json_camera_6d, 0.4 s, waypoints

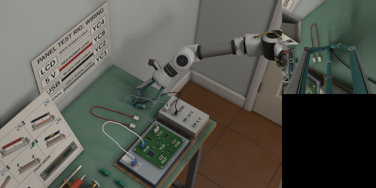R -25 34 1802, -68 61 41, 67 28 68, 6, tips 0 -2 198, 11 5 199, -13 7 199. Base. Camera 1437, 0 -63 -78
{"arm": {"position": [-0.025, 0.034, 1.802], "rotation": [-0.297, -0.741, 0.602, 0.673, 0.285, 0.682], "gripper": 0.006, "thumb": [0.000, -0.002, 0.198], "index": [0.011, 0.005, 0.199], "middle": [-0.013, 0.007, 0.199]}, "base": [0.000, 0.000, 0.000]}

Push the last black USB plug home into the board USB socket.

{"arm": {"position": [-0.025, 0.034, 1.802], "rotation": [-0.298, -0.741, 0.602, 0.673, 0.284, 0.683], "gripper": 0.012, "thumb": [0.000, -0.005, 0.198], "index": [0.014, 0.007, 0.199], "middle": [-0.016, 0.009, 0.199]}, "base": [0.000, 0.000, 0.000]}
